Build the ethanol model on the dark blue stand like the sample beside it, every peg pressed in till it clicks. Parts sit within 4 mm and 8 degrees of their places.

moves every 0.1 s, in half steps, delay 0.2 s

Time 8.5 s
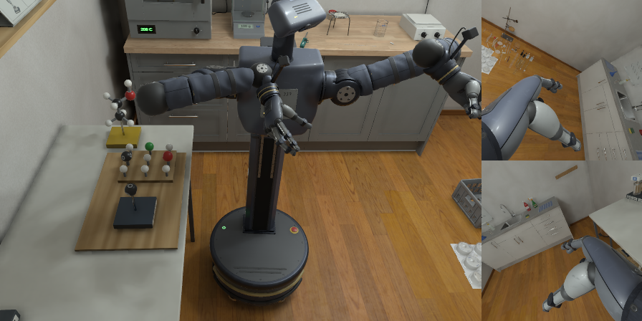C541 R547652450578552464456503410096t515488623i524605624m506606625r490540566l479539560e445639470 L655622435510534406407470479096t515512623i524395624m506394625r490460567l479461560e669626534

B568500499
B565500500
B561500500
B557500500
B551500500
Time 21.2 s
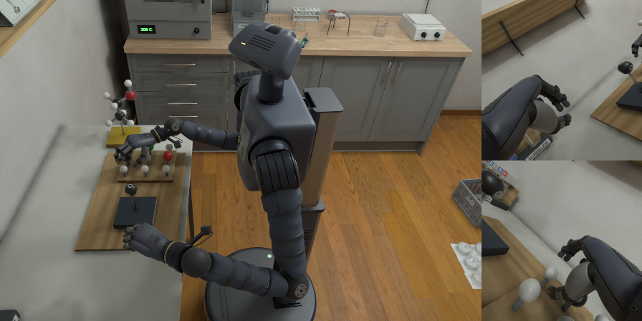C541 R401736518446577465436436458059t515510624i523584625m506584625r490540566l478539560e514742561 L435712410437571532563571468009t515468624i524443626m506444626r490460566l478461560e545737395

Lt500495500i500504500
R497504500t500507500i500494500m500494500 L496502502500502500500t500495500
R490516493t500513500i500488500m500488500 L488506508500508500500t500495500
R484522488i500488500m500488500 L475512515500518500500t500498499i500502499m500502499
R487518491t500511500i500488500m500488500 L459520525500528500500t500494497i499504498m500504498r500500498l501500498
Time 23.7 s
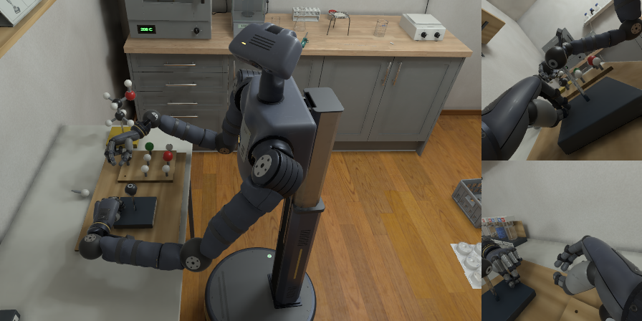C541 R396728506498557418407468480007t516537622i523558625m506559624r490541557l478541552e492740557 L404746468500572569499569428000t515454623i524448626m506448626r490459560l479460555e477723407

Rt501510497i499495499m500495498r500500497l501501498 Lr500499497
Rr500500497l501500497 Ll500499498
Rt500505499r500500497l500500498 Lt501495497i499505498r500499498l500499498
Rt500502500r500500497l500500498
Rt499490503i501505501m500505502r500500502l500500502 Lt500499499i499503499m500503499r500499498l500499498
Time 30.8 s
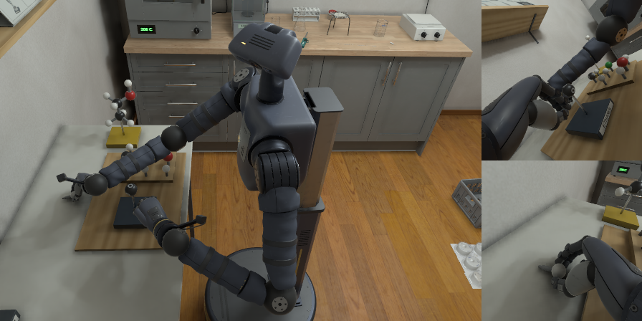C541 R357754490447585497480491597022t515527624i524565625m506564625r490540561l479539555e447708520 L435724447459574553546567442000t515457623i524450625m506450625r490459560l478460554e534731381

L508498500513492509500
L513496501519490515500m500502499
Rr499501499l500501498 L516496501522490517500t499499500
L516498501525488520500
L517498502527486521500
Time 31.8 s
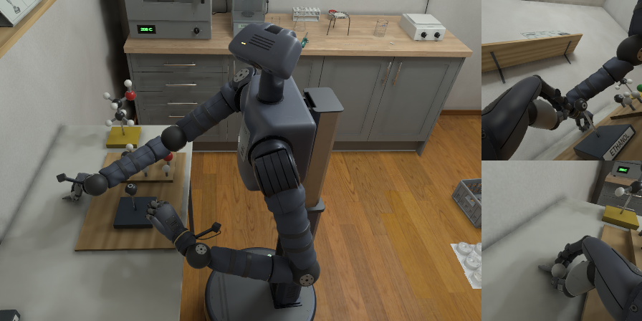C541 R357754490447585497480491597022t515527624i524565625m506564625r490542556l478542551e447708520 L441721447432538563532592478000t515457623i524450625m506450625r490459560l478460554e557739410

R513466501500498500500e490496532 L496506507549490485500m500501500e515494567
R520450505494486500500e495510565 L488508508545496474500e509496532
R526444510489470501500e503522595 L485510508538502467500t500499500e506498497
R526454516482454500500e516530617 L482508508532506464500
R525466517477440498500e530532622 L481508507529508465500
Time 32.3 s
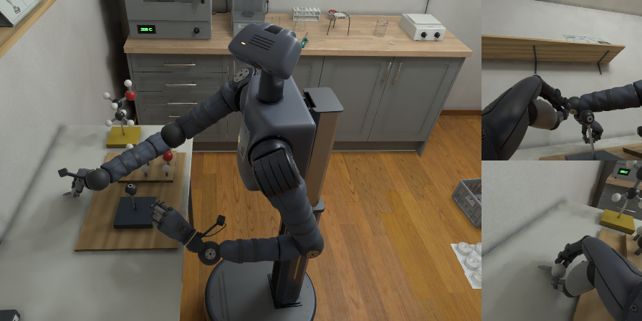C541 R359747490447585494476492597022t515527624i524565625m506564625r490542556l478542551e446709527 L441721449425513564536591523000t515457623i524450625m506449625r490459560l478460554e562738431

R526476516476434503500e540526623 L479510505525508466500
R530480511475434504500e543514620 L479510505521506465500m500502499
R538486505475436507500e547504612 L479512508517504464500
R545488501474438511500e549498604 L478512512514502464500
R551492497472440513500e550492597 L481512518505498467500
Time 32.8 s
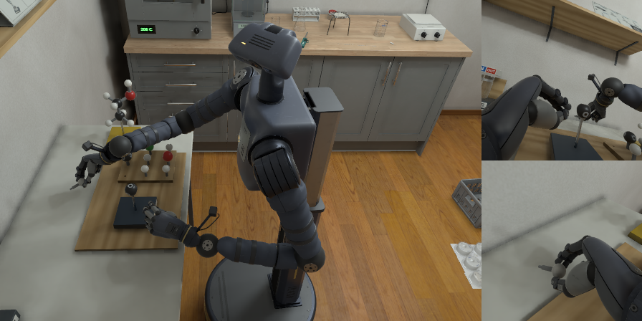C541 R368738492462579453430509571022t515527624i524565625m506564625r490542556l478542551e453716559 L436724451434518573564565541000t515457623i524450625m506450626r490459560l478460554e560738415

R554494497472442516500e547484588 L484516521491492471500
R555496496474442517500 L490518529470484473500
R554496497475444515500 L495520536455480478500
R538496502481456512500 L502516531457484485500
R524496506486470509500 L504508522467488492500
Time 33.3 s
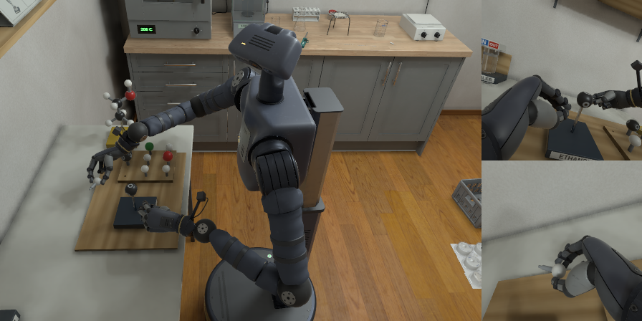C541 R383735490489561422402509520022t515527624i524565625m506564625r490542556l478542551e465712584 L432729457438539569577545544000t515458623i524450625m506450625r490459560l478460554e543733387

R520498502490476508500 L502506515473490497500
R520498502492478506500 L502504513476490500500
R519498503492478506500 L502504515476490500500
R519498503490476508500e510512501 L502506518473490497500e482516535
R523498502491472510500t502511497r500501500e526548486 L502508521470488497500e481516539
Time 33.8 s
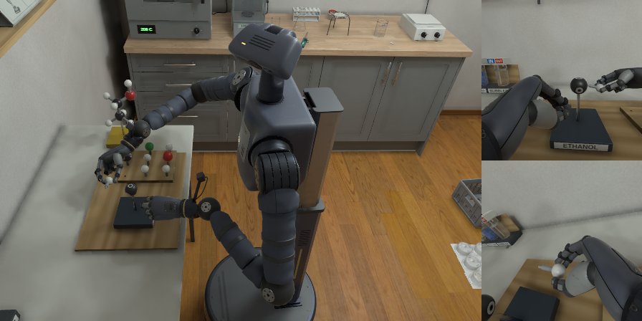C541 R392734491510551414401501489022t515527624i524565625m506564625r490542556l478542551e465701594 L432732462435561545576553538000t515458623i524450625m506450625r490459560l478460554e534737391

R528498501491468510500 L502508521469488499500
R530494500489468512500 L502510521466486499500
R536490490488466513500 L504512525457482499500
R543488479489468512500 L502518531453480498500
R537486471493480507500 L496526529456480498500
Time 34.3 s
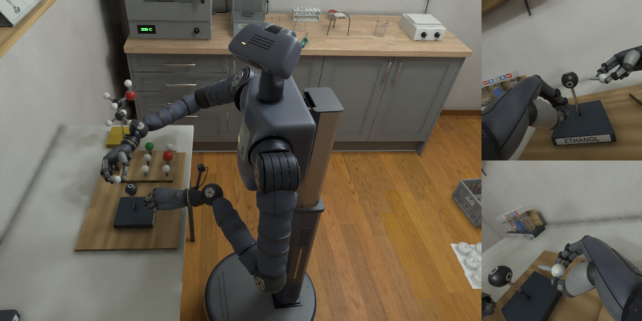C541 R399733491528545415407490465022t516527624i524565625m506564625r490543556l478542551e470709591 L433735466433572518573561530000t515458623i524450625m506450625r490459560l478460554e530742404

R524486470 L490532520464484498500e477508552
R513492480 L485536508480490498500e480502522
L483536498
L493530496
L503524500
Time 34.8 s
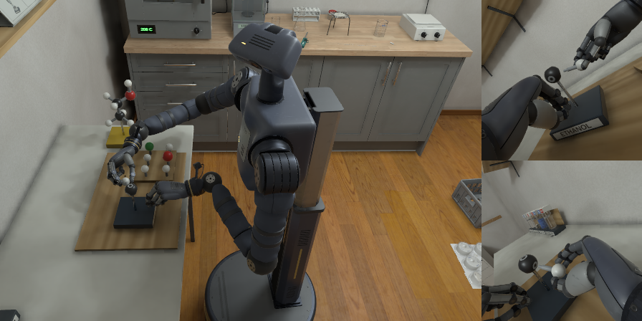C541 R407730486538542418414483451022t516527624i524565625m506564625r490543556l478542551e470713588 L431742471434573482571568519000t515458623i524450625m506450625r490459560l478460554e525745419

L506526503
L504532501t500497499i498505499m499504498
L500538500t500497499i497507498m499507497r500499499l501499499
L499542499t500503501i498507498r500499498l501499498
L497542497r500499499l501500499
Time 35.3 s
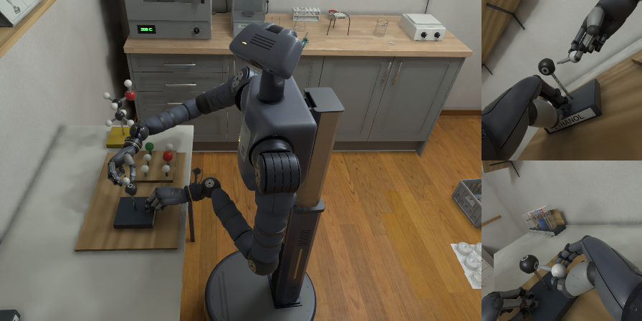C541 R408729485538543418414483452022t516527624i524565625m506564625r490543556l478542551e470713588 L431748471433572482569569519000t515451621i525447626m506446626r490459560l478460554e526744418

hold
Lt501504502m500510497l500500501
hold
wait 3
R490502499
R487504499
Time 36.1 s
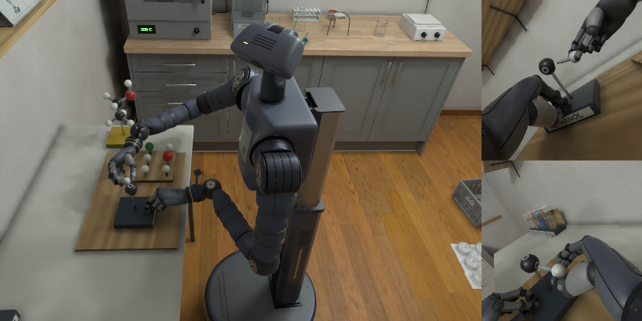C541 R408729485538543418414482452022t516527624i524565625m506564625r490543556l478542551e470713588 L431748471431570482568571519000t515449620i525447626m506445626r490458559l478459554e526744418

hold
hold
hold
R493504496497496500500t500511497
R492506490494490500500
R495504490496492499500
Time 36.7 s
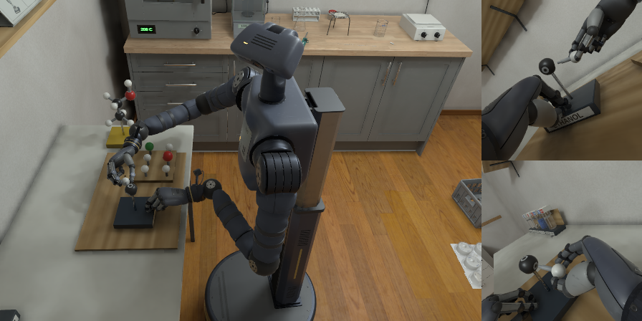C541 R407730485538543418414482452022t516527624i524565625m506564625r490543556l478542551e470713587 L431748471431570482568571519000t515449620i525447626m506445626r490458559l478459554e526744418

R497502492
R498500493
R500500492
R500500492
R498500493
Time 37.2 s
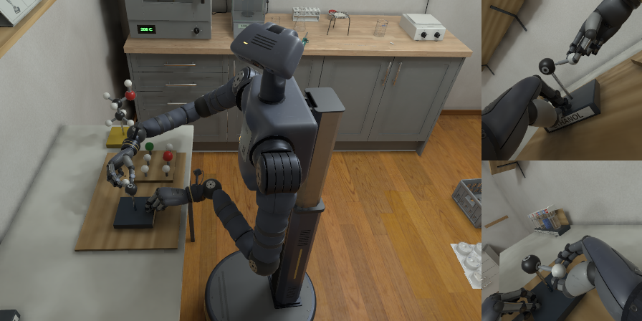C541 R408730483542540419417481448022t515527624i524564625m506564625r490543556l478542551e469715584 L431748471431570482568571519000t515449620i525447626m506445626r490458559l478459554e526744418

hold
R496502499
hold
hold
hold
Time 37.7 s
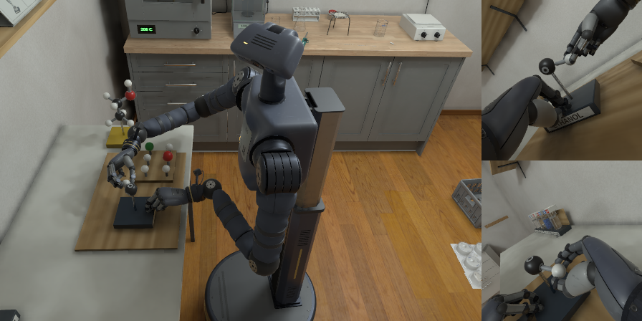C541 R409729482541540418417481448022t515527624i524565625m506564625r490543556l478542551e469715585 L431748471431570482568571519000t515449620i525447626m506445626r490458559l478459554e526744418

hold
R497502494
R500502492 L496538499
R498500493
R498500493 L496536499
R497502494 L496520499
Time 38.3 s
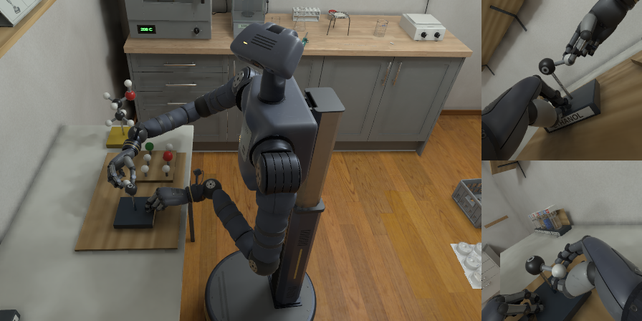C541 R409729481541541418417481448022t515527624i524564625m506564625r490543556l478542551e469715585 L431748471432571482568571519000t515449620i525448626m506445626r490458559l478459554e526744418

R497502497 L496500499
R496502499 L496484499
R497502500 L499474499r500501501
L501478499t501498500i498504498m500504497r500501500
Rt502512498i499495499 Lt501496499m500504497r500500499l500500499
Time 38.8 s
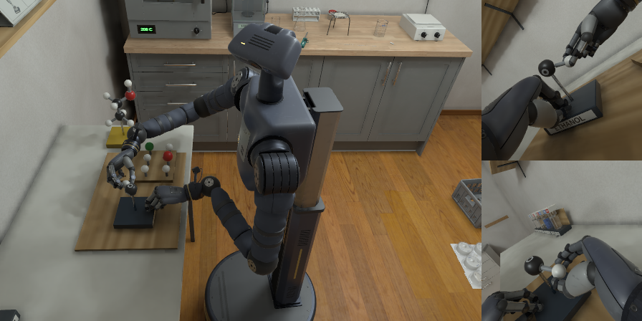C541 R408729481542540419417481448022t514526624i524564625m506564625r490543556l478542551e469715585 L430746471434573482571568519000t515454622i524450626m506450626r490458559l478459554e526745419

Lt501495499i498504498m500505497r500499498
Lt501495498i498505498m500506497r500499498l500499498
Rt502509498i500496499m500497499 Lr500499498
Rt501503500i500499500m500499500
Rt500499500i500501500m500501500 Lt501503501i499503499m500503498r499499498l500500499
Rt500498500i499502500m500502500 Li499502499r500500501l501501501
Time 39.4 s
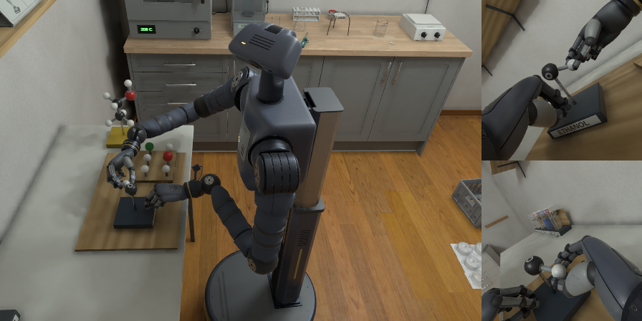C541 R409729481542540419417481448022t515526624i524564625m506564625r490543556l478542551e469715585 L430744471434573482571568519000t515453622i524449626m506449626r490457557l478458552e526745419

Rt500497500i500504500m500504500 Lt501503501i500502499m500502499r500501502l501501502
Rt500496500i500505500m500505500 Lr500501503
Rt500492500i500510500m500509500r500498503l501498502 Lt501503500m499502499r500501502l500501502
Rt500494500m500508500r500499503l500499503
Rt500497500r500498507l501498505 Lr500500501
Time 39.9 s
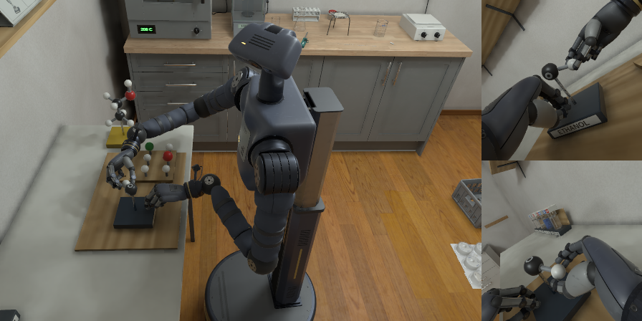C541 R408729481542540419417481448030t515522625i524568626m506568625r490543556l478542551e469715584 L430744470434573482571568519000t515454622i525449625m506448626r490458558l479459553e526745419

Rr500500504l500499503 Li499501500r500500501
R500500503r500500504
R494494513r500500502l500500502
R486488528r500500502
R484484539504504496500
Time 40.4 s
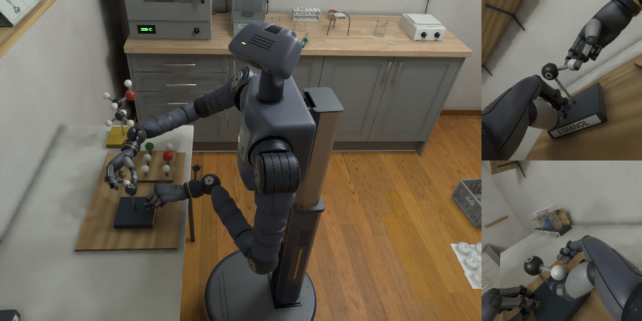C541 R408729481542540419417481448043t514517625i524576626m506576625r490541563l478540556e469715585 L430744470434573482571568519000t515455621i524449626m505449626r490459560l478460554e526745419

R488486543508510491500r500499501l500500502e502466537
R499494534514514488500r500499501e504456544
R508502524516518485500
R511504515515520484500r500500501l501499501
R508506510513522482500 L500500500
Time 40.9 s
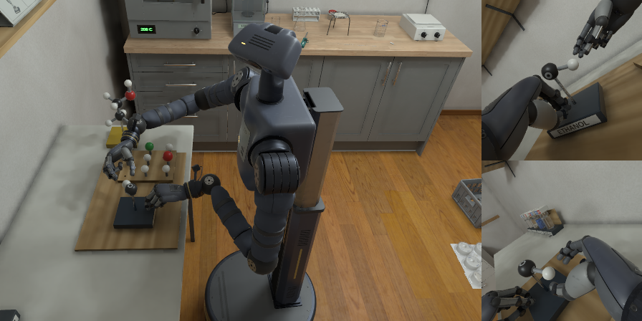C541 R406726491538544418412491454043t514517625i524576626m506576625r490540565l478540559e470706594 L430744471434573482571568519000t515456622i524449626m505449626r490459560l478460554e526745419

R506506505508522483500
R504504504505522483500
R504504501502520483500
R503502500501520484500
R501504499499518486500
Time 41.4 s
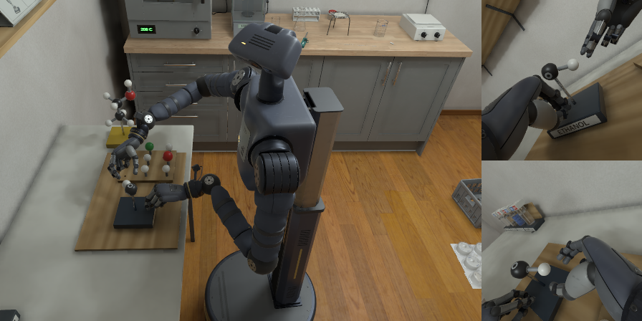C541 R407728493529546416405508471043t514517625i524576626m506576625r490540566l479539560e470697600 L430744471434573482571568519000t515456622i524449626m505449626r490459560l478460554e526745419

R500502497498518487500
R500504497496518486500 Li500501500
R500502497496518483500
R501502499496518480500 Lm501502499
R501500499496518478500
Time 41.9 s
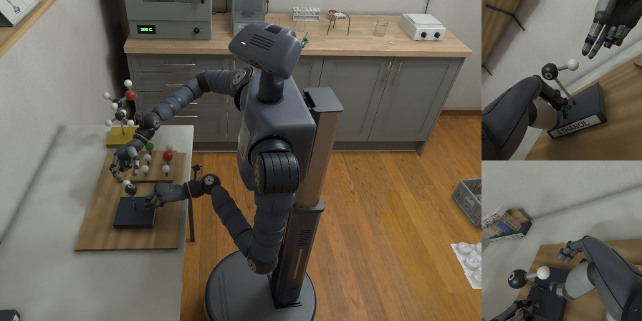C541 R407728493520542411403520488043t514517625i524576626m506576625r490540566l479539560e470694601 L430744471434573482571568519000t515456622i524449626m505449626r490459560l478460554e526745419

R501500499496520475500
R503498500497520470500
R501496501497518468500
R501496501495516466500
R503496503495514466500e490490499
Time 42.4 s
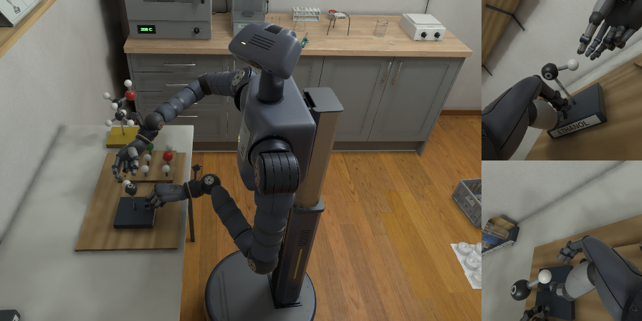C541 R407728492512535407409541504043t514517625i524576626m506576625r490540566l479539560e472697601 L430744471434573482571568519000t515456622i525449626m506450625r490459560l478460554e526745419

R503496503495512466500
R503494500497512468500
R503496494496512469500
R503500481498508479500
R503506473 Lt501502500m499501499
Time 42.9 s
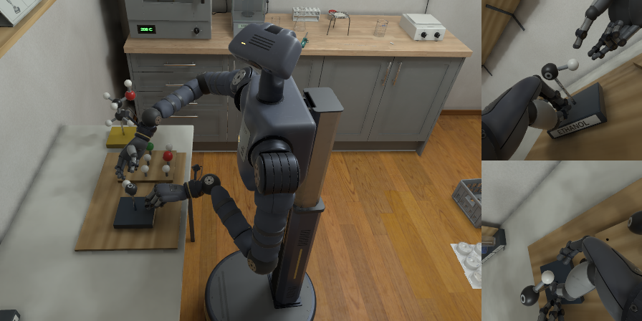C541 R407727493510528405428568513043t514517625i524576626m506576625r490540566l479539560e469696600 L430744471434573482571568519000t515456622i525449626m506450625r490459560l478460554e526745420

R502506480500500497500
hold
hold
hold
hold
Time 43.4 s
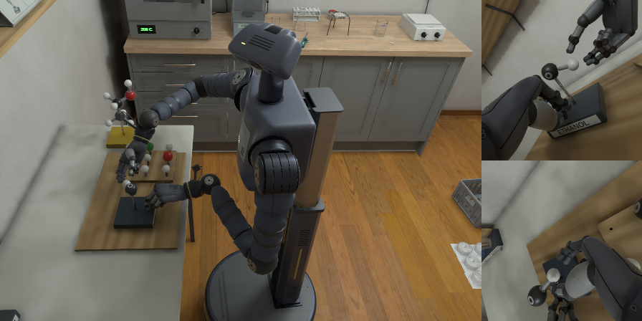C541 R408727488509526404436575514043t514517625i524576626m506576625r490540566l479539560e467698597 L430744470434573482571568519000t515457621i524449626m505450625r490459560l478460554e526745420

R501500499 Lt501500501i499501499m501501500
R506498500
R507498501
Lm500502499
hold
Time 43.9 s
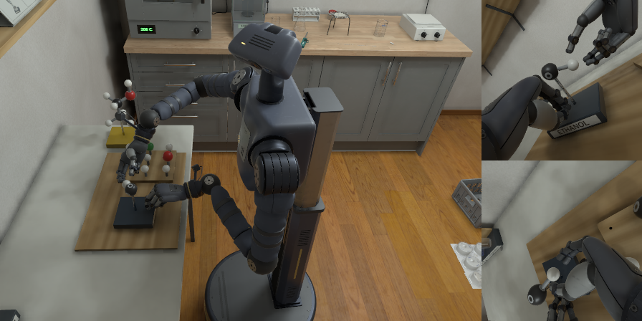C541 R409727489509526404435575514043t514517625i524576626m506576625r490540566l479539560e467698597 L430744471434573482571568519000t516457622i524449625m506450625r490459560l478460554e526745420

hold
R501504490499500499500t501497500i500504500m500504500
R502508480497498497500
R502510474496498499500
R502510477496498499500
R502506486t500499500 Li500502499
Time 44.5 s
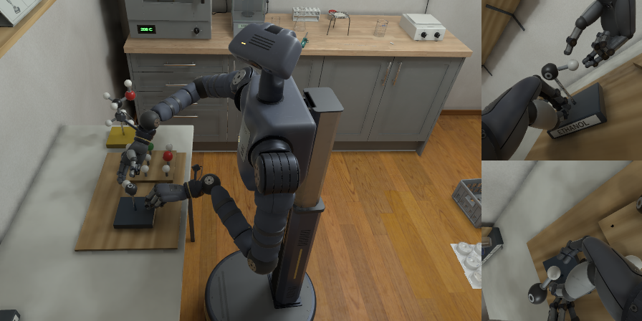C541 R409728487510525404436576513048t515515625i524579626m506579625r490540566l479539560e466699596 L430744471434573482571568519000t516457622i524449625m506450625r490459560l478460554e526745420

hold
hold
Li499502500
Rt500505500i500496500m500496500
Rt500512500i500488500m500488500
